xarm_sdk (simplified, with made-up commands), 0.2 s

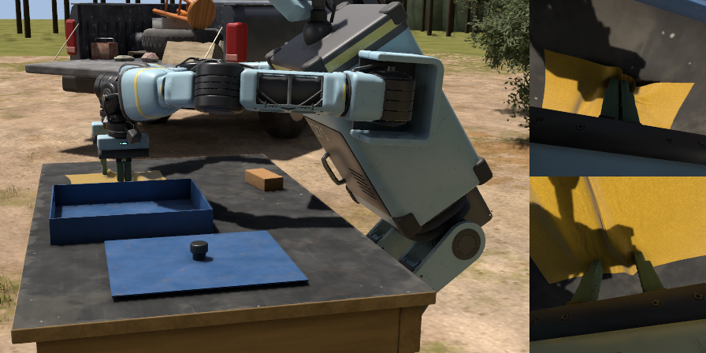R 585 -269 813, 0 0 -100, 100 2 0, 46. L 579 -63 814, 0 0 -100, 100 1 0, 2. Base. Camera 690 1632 1223, -25 -94 -22, -97 25 1
right.set_servo_cartesian([585.5, -268.7, 813.3, 179.8, 0.3, 91.4])
right.set_gripper_position(352)
left.set_servo_cartesian([578.8, -63.0, 814.1, -179.8, -0.1, 90.5])
left.set_gripper_position(16)
base.move(0.0, 0.0, 0.0)

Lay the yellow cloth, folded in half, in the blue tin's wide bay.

right.set_servo_cartesian([586.8, -268.6, 810.3, 179.5, -0.1, 90.9])
right.set_gripper_position(275)
left.set_servo_cartesian([581.4, -60.9, 808.0, -179.9, -0.1, 90.4])
left.set_gripper_position(0)
base.move(-0.2, 0.2, 0.0)
